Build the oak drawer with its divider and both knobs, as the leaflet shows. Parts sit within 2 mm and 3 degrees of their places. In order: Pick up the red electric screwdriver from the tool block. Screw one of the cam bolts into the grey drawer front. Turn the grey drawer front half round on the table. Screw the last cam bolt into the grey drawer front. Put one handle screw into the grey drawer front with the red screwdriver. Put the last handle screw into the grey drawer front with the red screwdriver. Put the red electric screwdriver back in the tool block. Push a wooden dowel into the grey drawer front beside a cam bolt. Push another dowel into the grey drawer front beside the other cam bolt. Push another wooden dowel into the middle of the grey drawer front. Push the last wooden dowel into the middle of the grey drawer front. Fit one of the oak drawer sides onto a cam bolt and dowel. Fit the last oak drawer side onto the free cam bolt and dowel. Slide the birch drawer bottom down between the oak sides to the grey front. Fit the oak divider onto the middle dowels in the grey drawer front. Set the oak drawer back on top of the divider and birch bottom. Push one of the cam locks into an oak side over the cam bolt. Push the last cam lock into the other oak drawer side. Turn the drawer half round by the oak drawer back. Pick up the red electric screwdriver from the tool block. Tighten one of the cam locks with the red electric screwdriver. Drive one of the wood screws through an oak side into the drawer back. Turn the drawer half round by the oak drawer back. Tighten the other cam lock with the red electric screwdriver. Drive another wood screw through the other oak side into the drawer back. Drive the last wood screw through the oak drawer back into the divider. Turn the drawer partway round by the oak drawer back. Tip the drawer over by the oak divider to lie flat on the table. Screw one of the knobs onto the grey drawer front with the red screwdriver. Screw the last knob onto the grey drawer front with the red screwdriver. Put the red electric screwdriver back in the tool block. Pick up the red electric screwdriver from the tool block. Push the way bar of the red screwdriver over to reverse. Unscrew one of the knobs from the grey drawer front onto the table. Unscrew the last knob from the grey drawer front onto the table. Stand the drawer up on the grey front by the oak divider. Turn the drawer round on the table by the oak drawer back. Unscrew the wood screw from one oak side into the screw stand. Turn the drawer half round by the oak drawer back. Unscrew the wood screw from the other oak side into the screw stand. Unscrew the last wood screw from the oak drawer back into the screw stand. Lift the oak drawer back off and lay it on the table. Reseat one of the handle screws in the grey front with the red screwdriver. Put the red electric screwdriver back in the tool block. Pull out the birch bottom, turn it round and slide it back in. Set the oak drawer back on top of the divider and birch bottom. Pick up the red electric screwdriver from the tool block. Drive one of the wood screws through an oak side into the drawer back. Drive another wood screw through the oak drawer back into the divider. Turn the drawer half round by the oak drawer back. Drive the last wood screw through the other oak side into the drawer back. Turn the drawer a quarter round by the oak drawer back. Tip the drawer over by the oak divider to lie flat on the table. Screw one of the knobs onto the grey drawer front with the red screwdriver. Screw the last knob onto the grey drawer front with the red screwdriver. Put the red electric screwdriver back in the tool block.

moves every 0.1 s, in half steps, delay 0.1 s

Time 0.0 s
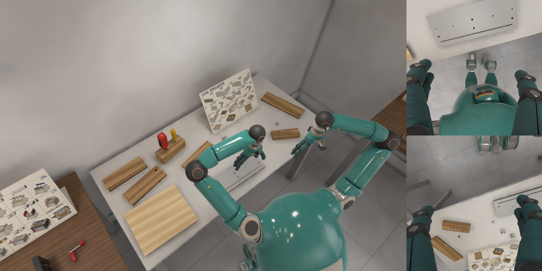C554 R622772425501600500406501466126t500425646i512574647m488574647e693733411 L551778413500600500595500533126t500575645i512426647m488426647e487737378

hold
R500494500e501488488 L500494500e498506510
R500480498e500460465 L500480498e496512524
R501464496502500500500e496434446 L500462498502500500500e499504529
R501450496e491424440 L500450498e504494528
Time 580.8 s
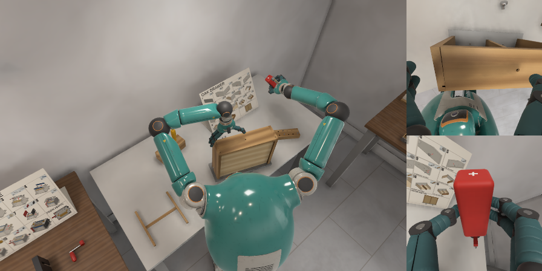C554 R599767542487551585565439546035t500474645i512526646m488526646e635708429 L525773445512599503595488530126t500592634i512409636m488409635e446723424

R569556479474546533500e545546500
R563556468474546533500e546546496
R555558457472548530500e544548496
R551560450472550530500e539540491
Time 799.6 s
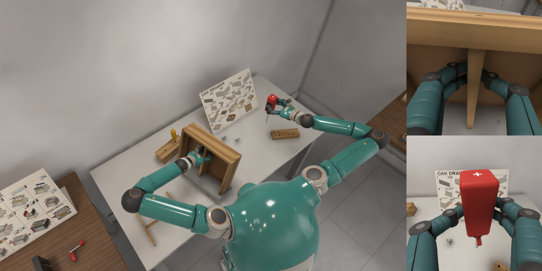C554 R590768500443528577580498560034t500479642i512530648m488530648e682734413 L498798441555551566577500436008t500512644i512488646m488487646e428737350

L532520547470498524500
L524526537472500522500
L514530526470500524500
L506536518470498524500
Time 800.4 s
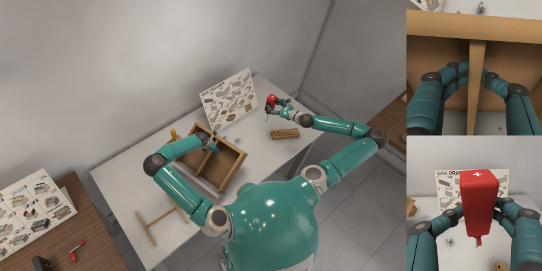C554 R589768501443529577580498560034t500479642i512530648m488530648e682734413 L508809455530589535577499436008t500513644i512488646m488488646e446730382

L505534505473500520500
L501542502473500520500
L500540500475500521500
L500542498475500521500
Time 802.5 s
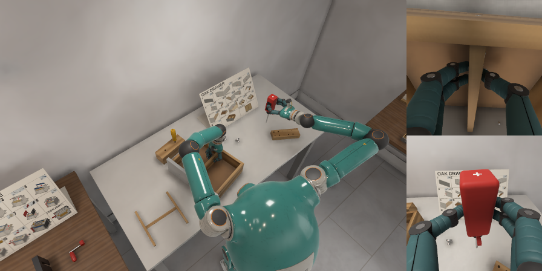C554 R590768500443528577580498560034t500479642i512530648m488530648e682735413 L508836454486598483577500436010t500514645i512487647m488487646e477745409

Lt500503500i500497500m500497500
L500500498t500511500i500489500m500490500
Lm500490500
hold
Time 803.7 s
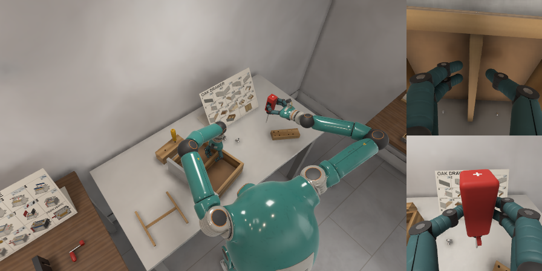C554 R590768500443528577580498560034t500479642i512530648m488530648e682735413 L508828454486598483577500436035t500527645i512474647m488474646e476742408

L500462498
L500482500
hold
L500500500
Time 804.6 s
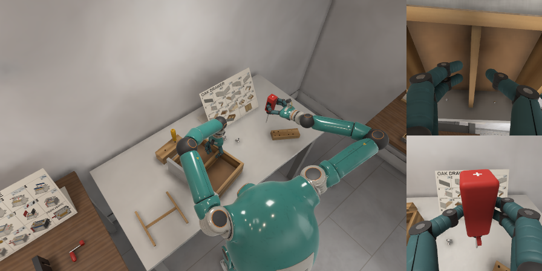C554 R590768500442528577580498560034t500479642i512530648m488530648e682735413 L508819454486597483577500436035t500527645i512474647m488474646e476736406

L500450500
L500452500
L500466500
L498484500
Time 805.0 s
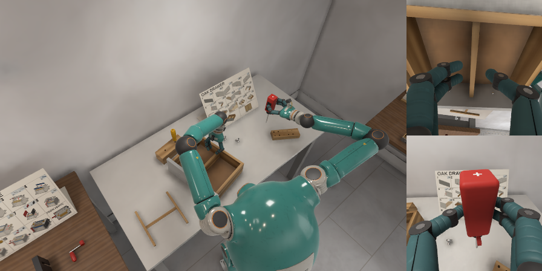C554 R590768500443528577580498560034t500479642i512530648m488530648e682735413 L508810454486598483577500436035t500527645i512474647m488474646e475731405

L500494500
hold
hold
hold
B507495500
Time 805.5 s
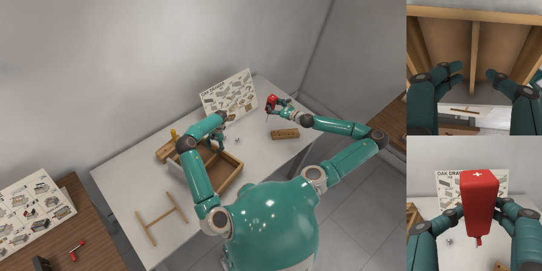C554 R590768500443528577580498560034t500479642i512530648m488530648e682735413 L508809454486598483577500436035t500527645i512474647m488474646e475730404

B518487501
B530479501
B538474501
B540472501
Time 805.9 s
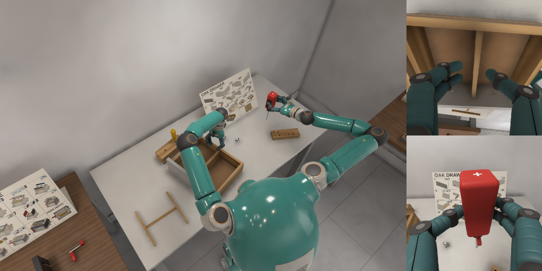C554 R591767507443528577580498560034t500479642i512530648m488530648e684735421 L509808461486598483577500436035t500527645i512474647m488474646e477730412

B536474502
B528480502
B516489501
L497498493
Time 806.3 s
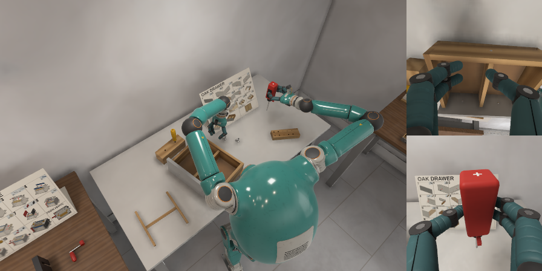C554 R595768528442529576579498561034t500479642i512530648m488530648e688735440 L513809481486597482577500437035t500527645i512474647m488474646e481730430

hold
hold
hold
hold
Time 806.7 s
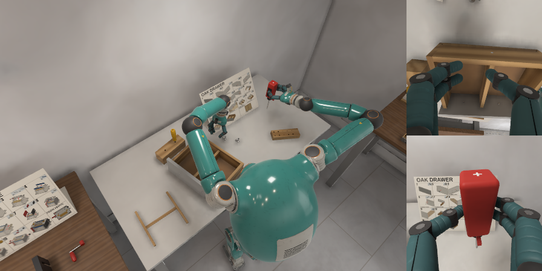C554 R595767528442528576579498561034t500479642i512530648m488530648e688735442 L513808481486598483577500437035t500527645i512474647m488474646e481730431

hold
hold
hold
hold
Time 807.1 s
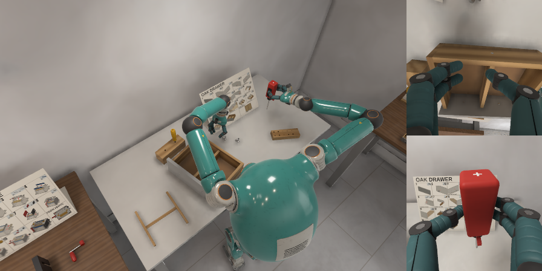C554 R595768528442528576579498561034t500479642i512530648m488530648e688735442 L513809481486597483577500437035t500527645i512474647m488474646e481730431

hold
L503506505502492500500t500508500i500492500m500492500
L506514510504484499500t500509500i500491500m500491500
L512528519506472499500
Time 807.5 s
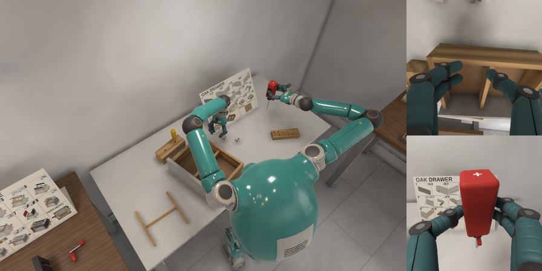C554 R595768528442528576579498561034t500479642i512530648m488530648e688735442 L514809482486598483579500439038t500528645i512473647m488473646e482731432

L518538529508458500500
L523544534511450498500
L522546536513448499500
L522548536513446499500e525530516
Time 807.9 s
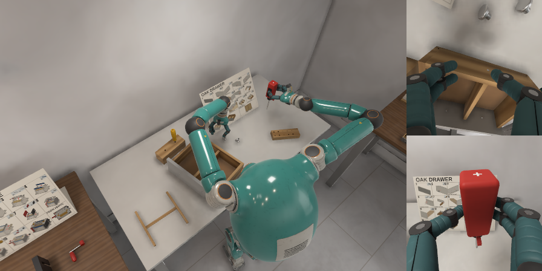C554 R595768528442528576579498561034t500479642i512530648m488530648e688735442 L517815486491598485591502458052t500535645i512466647m488466646e485736435

L522550536513446499500e527528515
L524548537513446499500e526530512
L524548537513446499500e526532510
L521544534513450499500e526532510
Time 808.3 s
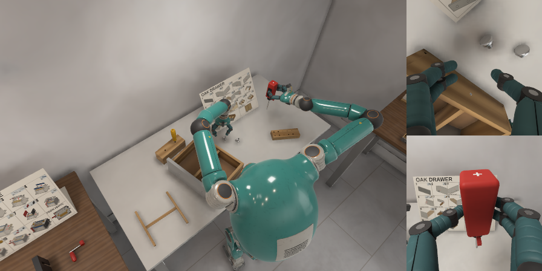C554 R595768528442528576579498561034t500479642i512530648m488530648e688735442 L522826494497600491600503498053t500535645i512466647m488465646e491743438

L519540531513454499500e525528508
L515530522509466498500
L509518512504480499500
L503506507
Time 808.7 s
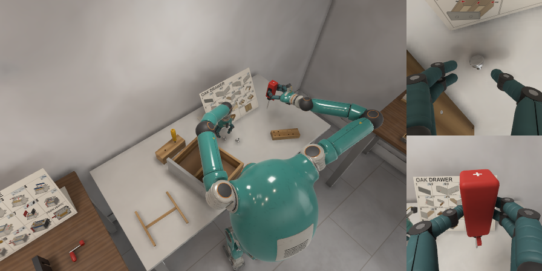C554 R595768528442528576579498561034t500479642i512530648m488530648e688735442 L527836502500600499593500536053t500535645i512465647m488465646e496750440

L501504502502498500500
hold
hold
Rt500539475i500460483m500460484
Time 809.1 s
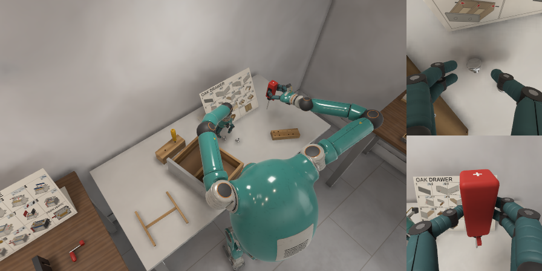C554 R595768528442528576579498561034t500479642i512530648m488530648e688735442 L527837503500600500592500539053t500535645i512465647m488465646e497751440

hold
L500500500500504500500
L500504502500508500500
L499510504500516500500
L501514506500526500500
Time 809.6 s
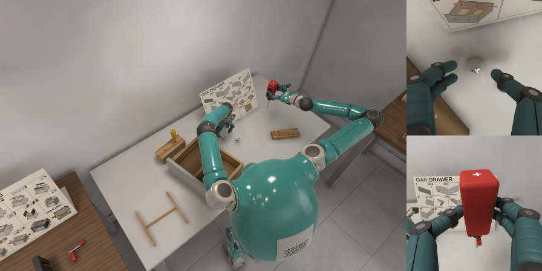C554 R595768528442528576579498561034t500479642i512530648m488530648e688735442 L527837503500600500593500537053t500535645i512465647m488465646e497751440

L501520506500526500500
L499528504500518500500
L500530502500510500500
L500524500
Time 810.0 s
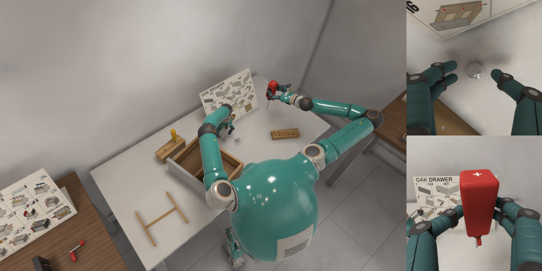C554 R595768528442528576579498561034t500479642i512530648m488530648e688735442 L527841504500600500598500521053t500535645i512465647m488465646e498756441

L500516500
hold
hold
hold
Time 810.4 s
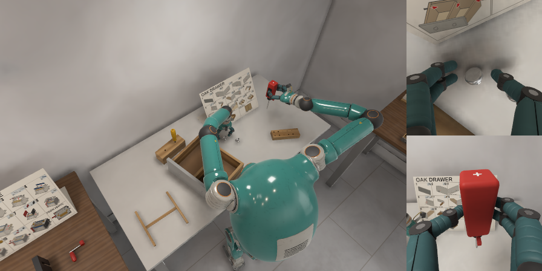C554 R595768528442528576579498561034t500479642i512530648m488530648e688735442 L527845505500600500598500519053t500535645i512465647m488465646e499759441

L500502498
L500504500
L500508500
L500510500
L500512498
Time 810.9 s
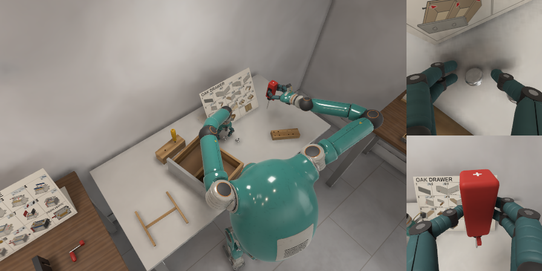C554 R595768528442528576579498561034t500479642i512530648m488530648e688735442 L527846505500600500598500519053t500535645i512465647m488465646e499760441

L500510500
L500510500
L500500500
hold
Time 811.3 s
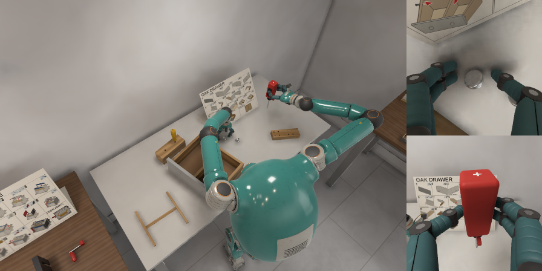C554 R595768528442528576579498561034t500479642i512530648m488530648e688735442 L527848505500600500598500519053t500535645i512465646m488465646e500761441

hold
hold
Li500499500
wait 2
L500496498
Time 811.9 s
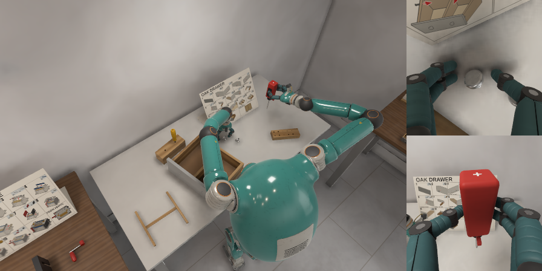C554 R595768528442528576579498561034t500479642i512530648m488530648e688735442 L527848505500600500598500519053t500535645i512465646m488465646e500761441

L500494498
L500492498
L502494499
hold
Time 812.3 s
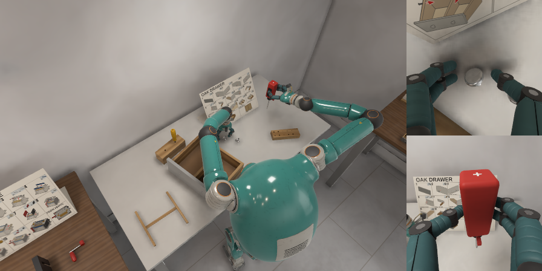C554 R595768528442528576579498561034t500479642i512530648m488530648e688735442 L527847504500600500598500519053t500535645i512465646m488465646e499760441

hold
Li500501500
Lt500491500i500509500m500509500
Lt500488500i500512500m500512500
Lt500488500i500512500m500512500
Lt500489500i500512500m500511500
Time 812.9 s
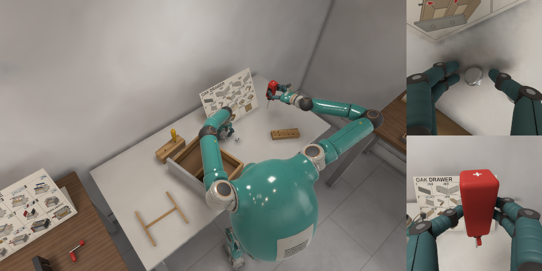C554 R595768528442528576579498561034t500479642i512530648m488530648e688735442 L527846504500600500598500519040t500529645i512471646m488472646e499760441

Lt500489500i500512500m500511500
Lt500499500i500499500m500501500
Lt500483492i500510495m500514494
Lt500468481i500521489m500527487
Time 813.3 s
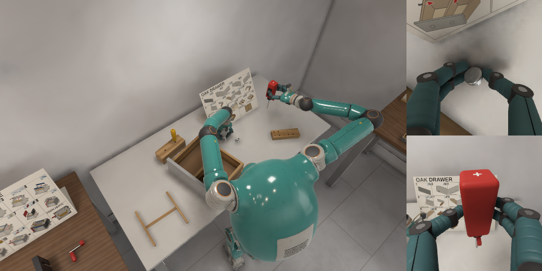C554 R595768528442528576579498561034t500479642i512530648m488530648e688735442 L528846504500600500598500519024t500521646i512483647m488478648e499760441

Lt500460473i500529484m500535482
Lt500466477i500520489m500538481
Lt500469480i500521489m500540479
Lt500470481
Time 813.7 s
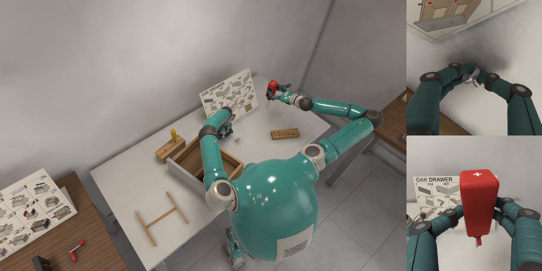C554 R595768528442528576579498561034t500479642i512530648m488530648e688735442 L527846504500600500598500519009t500511641i512493641m488478646e499760441

Lt500470482
hold
Lt500471482i500520489m500537481
Lt500485492i500510495m500519493
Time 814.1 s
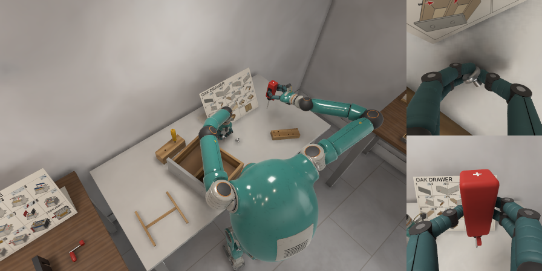C554 R595768528442528576579498561034t500479642i512530648m488530648e688735442 L527846504500600500598500519009t500512641i512494641m488479646e499760441

Lt500500499i500499500m500500501
Lt500501500i500498500m500498500
Lt500502500i500497500m500497500
Lt500502500i500496500m500497499
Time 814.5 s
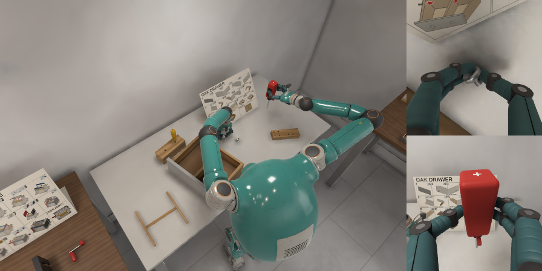C554 R595768528442528576579498561034t500479642i512530648m488530648e688735442 L527846504500600500598500519013t500515642i512493642m488477647e499760441

Lt500510501i500485502m500493499
Lt500514503i500480504m500492500
Li500484504m500495500
Lm500500501
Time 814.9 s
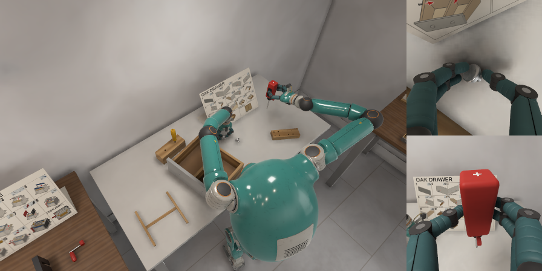C554 R595768528442528576579498561034t500479642i512530648m488530648e688735442 L528846504500600500598500519030t500523643i512481644m488471646e499760441

Lm500502500
hold
hold
L498500500500492500500
L498500501500482500500t500496500i500503500m500504500
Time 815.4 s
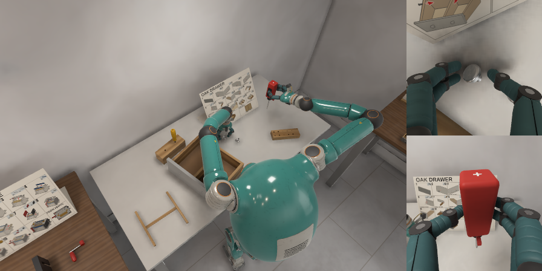C554 R595768528442528576579498561034t500479642i512530648m488530648e688735442 L528846504500600500598500519041t500529645i512472646m488470647e499760441

L496498501500474500500t500501500i500499500m500501500
L496498501500470500500t500495499i500504499m500505499
L495498503500470500500t500501500i500499500m500499500
L495500503500470500500i500499501
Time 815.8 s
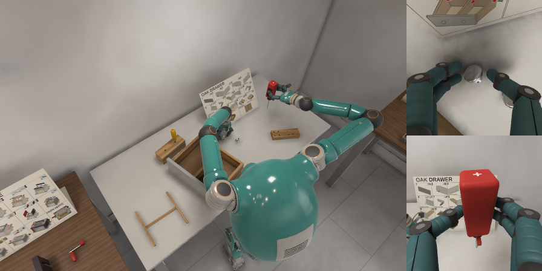C554 R595768528442528576579498561034t500479642i512530648m488530648e688735442 L527846504500600500593500536038t500528645i512473646m488473646e499760441

L498500501500474500500i500498501m500498501
L498500501500480500500
L498500501500488500500
L500500500
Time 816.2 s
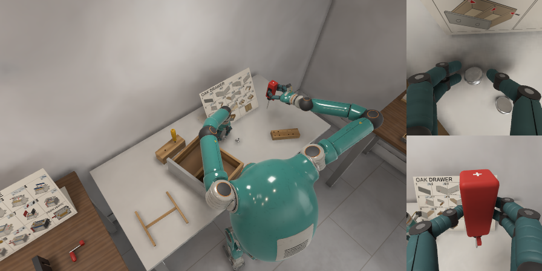C554 R595768528442528576579498561034t500479642i512530648m488530648e688735442 L526846505500600500585500553039t500528645i512472647m488472647e499760441

hold
hold
L500500498500494500500
L499500498500490500500
